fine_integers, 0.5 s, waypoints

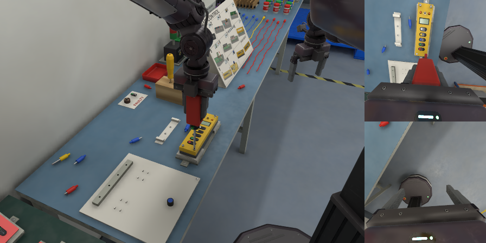R 403 -185 935, 0 0 -100, 0 -100 0, 110. L 279 295 981, 0 0 -100, -69 -73 0, 42. Base. Camera -353 550 1493, 74 -25 -63, -33 -94 -1
40320,-18534,93515,31405,-2,-43,11000,27915,29475,98098,29171,-11583,-11,4175,0,0,0

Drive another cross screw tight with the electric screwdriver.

40289,-18570,93500,31417,-5,-29,11000,30546,26775,100132,29278,-11465,-86,3171,-9,-1,3
